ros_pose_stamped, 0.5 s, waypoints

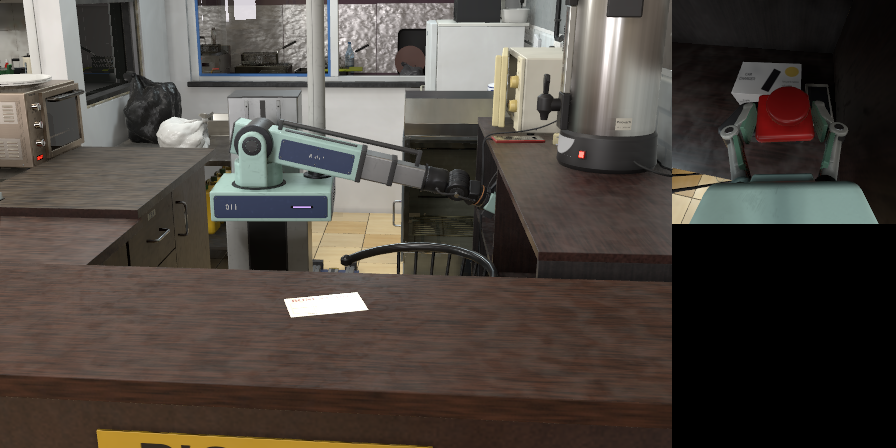R 51 788 130, -10 89 -45, 99 11 0, 69. Base. Camera 2226 312 784, -95 -4 -30, -4 100 -1
pose: {position: {x: 0.0507, y: 0.7880, z: 0.1299}, orientation: {x: -0.567, y: -0.636, z: -0.349, w: 0.391}}
gripper: {position: 0.0693}
base: {forward: 0.0000, left: 0.0000, turn_left: 0.000}

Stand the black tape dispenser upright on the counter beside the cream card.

pose: {position: {x: 0.0764, y: 0.6565, z: 0.1264}, orientation: {x: -0.610, y: -0.666, z: -0.290, w: 0.316}}
gripper: {position: 0.0595}
